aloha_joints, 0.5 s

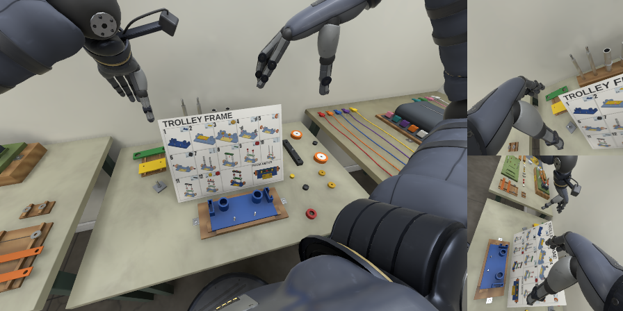R joints 139 79 -85 115 126 -92 3, 336 -286 424, 2 2 -100, 67 74 3, 96, tips 15 -12 123, 21 106 124, 4 106 125, -13 107 122, -28 104 102. L joints 108 12 -77 87 71 -97 72, 557 -26 343, 0 0 -100, -100 0 0, 96, tips 15 12 123, 21 -106 124, 4 -106 125, -13 -107 122, -28 -104 102. Torso joints 559. Base. Head -29 46. Camera 120 -39 551, 61 -34 -72, -49 -87 0
[1.883, 0.212, -1.350, 1.520, 1.236, -1.694, 1.251, 1.00, 0.015, 0.012, 0.123, 0.021, -0.106, 0.124, 0.004, -0.106, 0.125, -0.013, -0.107, 0.122, -0.028, -0.104, 0.102, 2.433, 1.383, -1.489, 2.014, 2.206, -1.613, 0.049, 1.00, 0.015, -0.012, 0.123, 0.021, 0.106, 0.124, 0.004, 0.106, 0.125, -0.013, 0.107, 0.122, -0.028, 0.104, 0.102, 0.559, 0.000, 0.000, 0.000, -0.507, 0.806]

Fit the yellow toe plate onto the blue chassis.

[1.883, 0.212, -1.350, 1.520, 1.236, -1.694, 1.251, 1.00, 0.015, 0.012, 0.123, 0.021, -0.106, 0.124, 0.004, -0.106, 0.125, -0.013, -0.107, 0.122, -0.028, -0.104, 0.102, 2.428, 1.374, -1.483, 2.001, 2.230, -1.643, 0.022, 1.00, 0.015, -0.012, 0.123, 0.022, 0.106, 0.124, 0.004, 0.106, 0.125, -0.013, 0.101, 0.123, -0.028, 0.103, 0.103, 0.559, 0.000, 0.000, 0.000, -0.507, 0.806]
